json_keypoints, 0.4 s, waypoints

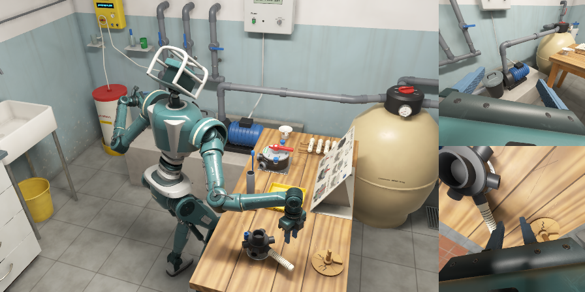R 52 -714 902, -2 -2 -100, 100 -1 -2, 33. L 213 536 1024, 97 -11 -20, -16 -94 -28, 110. Base. Camera -814 -1370 2058, 52 65 -55, 76 -64 -4
{"right": {"points": [53.5, -711.8, 1022.4, 25.0, -713.3, 902.8, 78.1, -714.1, 902.0]}, "left": {"points": [96.5, 549.2, 1048.2, 202.7, 474.7, 1005.8, 224.0, 597.5, 1042.7]}, "base": [0.0, 0.0, 0.000]}

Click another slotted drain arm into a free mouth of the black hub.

{"right": {"points": [173.7, -664.0, 1021.1, 147.4, -654.0, 901.5, 195.1, -677.3, 900.8]}, "left": {"points": [96.5, 549.1, 1048.1, 202.7, 474.6, 1005.8, 224.1, 597.4, 1042.7]}, "base": [0.0, 0.1, 0.000]}
